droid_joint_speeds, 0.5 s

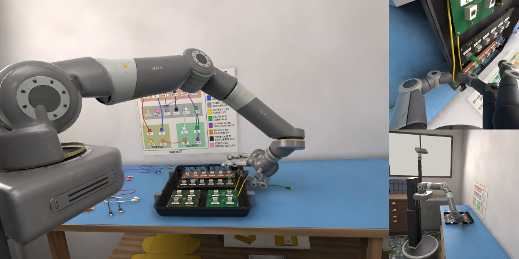R joints 12 78 -34 67 -67 -95 48, 703 -165 44, 27 65 -71, -6 75 66, 4, tips 0 -16 158, 30 105 171, 0 12 161, -30 106 171. Torso joints 892. Base. Camera -128 -424 437, 85 50 -19, 49 -87 -8

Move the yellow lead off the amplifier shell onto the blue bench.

[-0.08, -0.06, -0.07, 0.04, -0.05, 0.05, 0.00, 1.00, 0.000, 0.000, 0.000, 0.000, -0.008, 0.005, 0.000, 0.002, 0.001, 0.000, -0.015, 0.006, 0.000, 0.000, 0.000, 0.000]
